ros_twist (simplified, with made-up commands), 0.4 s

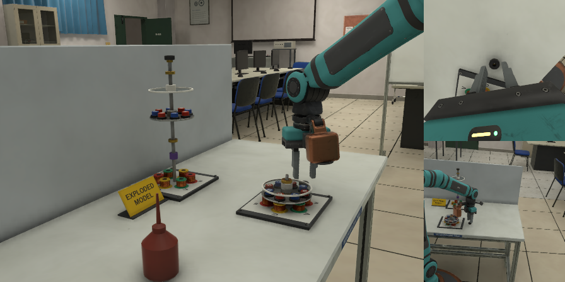R 472 -236 38, 0 0 -100, -81 -59 0, 33. Camera 152 695 358, 53 -82 -23, -84 -54 -2

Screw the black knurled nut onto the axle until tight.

twist: {linear: {x: -0.001, y: -0.002, z: -0.042}, angular: {x: 0.00, y: 0.00, z: 0.00}}
gripper: {position: 0.033}
